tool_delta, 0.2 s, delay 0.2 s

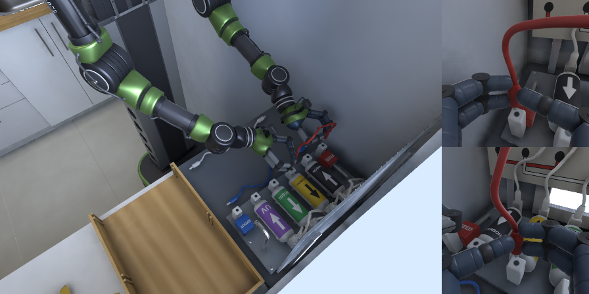R 192 689 406, 85 28 -44, -42 -12 -90, 4, tips 0 -9 126, 12 12 130, -12 12 132. L 298 682 490, 84 29 -46, -52 16 -84, 4, tips 0 10 127, 12 -12 131, -12 -12 132. Base. Camera 808, -3 83 55, 100 4 0

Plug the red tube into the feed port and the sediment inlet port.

R494500504492502506496t500510495i500489494m500488493 L489500511500501494496t500489494i500511493m500513492 B500500500
